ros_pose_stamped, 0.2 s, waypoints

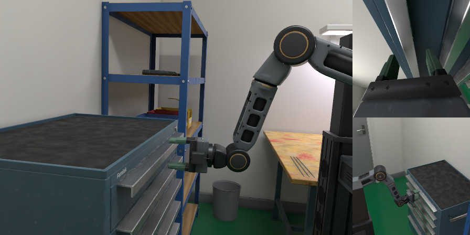R -21 -591 64, 10 -99 0, 0 0 -100, 64. Camera 799 -426 285, -97 -19 -13, -19 98 4
pose: {position: {x: -0.0212, y: -0.5909, z: 0.0639}, orientation: {x: -0.037, y: 0.706, z: -0.706, w: 0.037}}
gripper: {position: 0.0640}

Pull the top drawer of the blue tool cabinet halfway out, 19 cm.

pose: {position: {x: -0.0188, y: -0.6108, z: 0.0638}, orientation: {x: -0.034, y: 0.706, z: -0.707, w: 0.034}}
gripper: {position: 0.0500}
